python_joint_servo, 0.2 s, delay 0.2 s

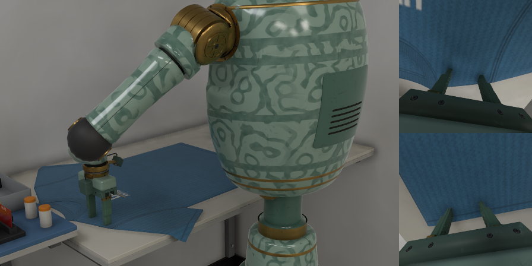R joints 25 47 -50 97 75 -93 -24, 375 -301 14, 0 0 -100, 100 0 0, 60. L joints 26 49 -52 97 75 -91 -24, 374 307 14, 0 0 -100, -100 0 0, 60. Torso joints 427. Base. Camera -793 1041 614, 70 -66 -27, -69 -72 -2
right.servo_j([0.437, 0.822, -0.872, 1.687, 1.312, -1.627, -0.419])
right.gripper.move(0.060)
left.servo_j([0.454, 0.847, -0.904, 1.688, 1.317, -1.592, -0.425])
left.gripper.move(0.060)
torso.move(0.427)
base.move(0.000, 0.000, 0.000)

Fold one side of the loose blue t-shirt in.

right.servo_j([0.434, 0.821, -0.872, 1.683, 1.307, -1.619, -0.424])
right.gripper.move(0.056)
left.servo_j([0.455, 0.842, -0.906, 1.681, 1.314, -1.594, -0.425])
left.gripper.move(0.055)
